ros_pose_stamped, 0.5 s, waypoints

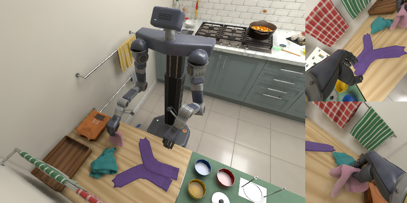R 570 -195 921, 42 1 -91, 91 2 42, 4, tips 10 34 124, 23 51 126, 4 55 127, -13 49 123, -28 49 110. L 487 200 1003, 1 0 -100, -95 32 -1, 47, tips 15 -16 124, 21 -78 125, 4 -78 125, -13 -78 122, -28 -80 109. Base. Camera 918 358 1899, -57 -34 -75, -45 89 -6
right_pose: {position: {x: 0.5697, y: -0.1945, z: 0.9212}, orientation: {x: 0.684, y: 0.697, z: 0.153, w: 0.150}}
right_gripper: {position: 0.0041}
right_thumb: {thumb_x: 0.0103, thumb_y: 0.0335, thumb_z: 0.1244}
right_index: {index_x: 0.0235, index_y: 0.0505, index_z: 0.1257}
right_middle: {middle_x: 0.0041, middle_y: 0.0546, middle_z: 0.1273}
right_ring: {ring_x: -0.0133, ring_y: 0.0495, ring_z: 0.1230}
right_little: {little_x: -0.0276, little_y: 0.0486, little_z: 0.1096}
left_pose: {position: {x: 0.4868, y: 0.2002, z: 1.0031}, orientation: {x: -0.581, y: 0.814, z: -0.002, w: 0.002}}
left_gripper: {position: 0.0468}
left_thumb: {thumb_x: 0.0151, thumb_y: -0.0160, thumb_z: 0.1242}
left_index: {index_x: 0.0210, index_y: -0.0778, index_z: 0.1254}
left_middle: {middle_x: 0.0041, middle_y: -0.0779, middle_z: 0.1252}
left_ring: {ring_x: -0.0128, ring_y: -0.0780, ring_z: 0.1217}
left_little: {little_x: -0.0275, little_y: -0.0800, little_z: 0.1093}
base: {forward: 0.0000, left: 0.0000, turn_left: 0.000}

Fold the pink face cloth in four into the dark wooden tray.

right_pose: {position: {x: 0.5637, y: -0.1949, z: 0.8921}, orientation: {x: 0.686, y: 0.695, z: 0.153, w: 0.151}}
right_gripper: {position: 0.0000}
right_thumb: {thumb_x: 0.0178, thumb_y: 0.0583, thumb_z: 0.1154}
right_index: {index_x: 0.0195, index_y: 0.0383, index_z: 0.1205}
right_middle: {middle_x: 0.0047, middle_y: 0.0441, middle_z: 0.1221}
right_ring: {ring_x: -0.0127, ring_y: 0.0471, ring_z: 0.1220}
right_little: {little_x: -0.0276, little_y: 0.0485, little_z: 0.1096}
left_pose: {position: {x: 0.4871, y: 0.1993, z: 1.0031}, orientation: {x: -0.581, y: 0.814, z: -0.002, w: 0.002}}
left_gripper: {position: 0.0472}
left_thumb: {thumb_x: 0.0150, thumb_y: -0.0161, thumb_z: 0.1242}
left_index: {index_x: 0.0210, index_y: -0.0783, index_z: 0.1253}
left_middle: {middle_x: 0.0042, middle_y: -0.0774, middle_z: 0.1252}
left_ring: {ring_x: -0.0127, ring_y: -0.0778, ring_z: 0.1216}
base: {forward: 0.0000, left: -0.0001, turn_left: 0.000}
